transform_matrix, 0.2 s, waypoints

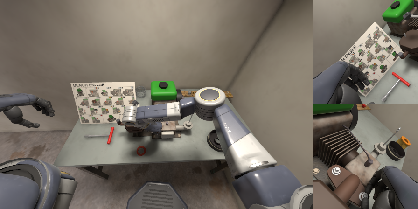R 423 53 110, 5 9 -99, 33 -94 -7, 1, tips 17 35 106, 18 59 107, 7 43 65, -10 40 59, -22 41 53. L 296 437 361, 0 -1 -100, -99 17 0, 35, tips 15 -22 124, 21 -72 126, 4 -72 125, -13 -73 121, -28 -74 110. Base. Head 5 47. Camera 111 9 674, 68 5 -73, 8 -100 0
right matrix: 0.944 0.327 0.046 0.423 0.322 -0.942 0.093 0.053 0.074 -0.073 -0.995 0.110; gripper: 0.001; thumb: 0.017 0.035 0.106; index: 0.018 0.059 0.107; middle: 0.007 0.043 0.065; ring: -0.010 0.040 0.059; little: -0.022 0.041 0.053
left matrix: -0.169 -0.986 -0.001 0.296 -0.986 0.169 -0.007 0.437 0.007 0.000 -1.000 0.361; gripper: 0.035; thumb: 0.015 -0.022 0.124; index: 0.021 -0.072 0.126; middle: 0.004 -0.072 0.125; ring: -0.013 -0.073 0.121; little: -0.028 -0.074 0.110
base: 0.000 0.000 0.000
head: 0.081 0.821

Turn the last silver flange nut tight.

right matrix: 0.973 0.226 0.045 0.425 0.220 -0.969 0.113 0.052 0.069 -0.100 -0.993 0.109; gripper: 0.000; thumb: 0.017 0.034 0.106; index: 0.018 0.060 0.107; middle: 0.007 0.043 0.067; ring: -0.010 0.040 0.060; little: -0.021 0.040 0.054
left matrix: -0.169 -0.986 -0.001 0.297 -0.986 0.169 -0.006 0.437 0.006 0.000 -1.000 0.362; thumb: 0.015 -0.021 0.125; little: -0.029 -0.074 0.109
